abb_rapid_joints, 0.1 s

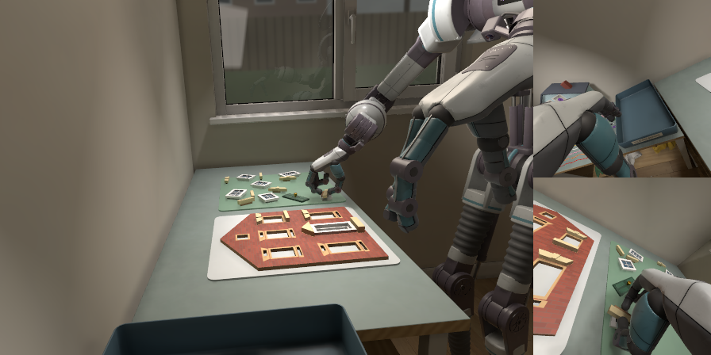R joints 10 54 -42 126 3 -84 88, 440 -301 24, 0 -1 -100, 84 -55 0, 6, tips 25 39 133, 26 75 135, 9 55 81. L joints 32 58 -15 102 52 -73 19, 672 483 282, 0 0 -100, -100 0 0, 119, tips 21 13 152, 30 -130 154, 6 -130 154. Torso joints 569. Base. Camera 977 780 418, -28 -92 -26, -95 30 -5
T_ROB_R: MoveAbsJ [9.5,54.2,-41.5,125.5,2.9,-84.4,88.4], vmax, fine, tool0;
T_ROB_R: g_MoveTo 5.8;
T_ROB_R: Set_thumb [24.6,38.8,133.2];
T_ROB_R: Set_index [26.5,75.2,135.5];
T_ROB_R: Set_middle [8.5,55.0,81.4];
T_ROB_L: MoveAbsJ [32.0,58.2,-14.9,102.2,51.9,-73.2,19.1], vmax, fine, tool0;
T_ROB_L: g_MoveTo 119.0;
T_ROB_L: Set_thumb [21.4,13.5,151.9];
T_ROB_L: Set_index [30.0,-129.6,153.6];
T_ROB_L: Set_middle [5.8,-130.1,154.5];
Set_torso [569.1];
Set_base [0.0,0.0,0.0];

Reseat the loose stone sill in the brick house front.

T_ROB_R: MoveAbsJ [9.5,54.3,-41.4,125.7,3.0,-84.6,88.3], vmax, fine, tool0;
T_ROB_R: g_MoveTo 3.2;
T_ROB_R: Set_thumb [24.6,39.8,133.2];
T_ROB_R: Set_index [26.5,74.2,135.5];
T_ROB_R: Set_middle [8.5,55.1,81.4];
Set_base [0.0,-0.1,0.0];
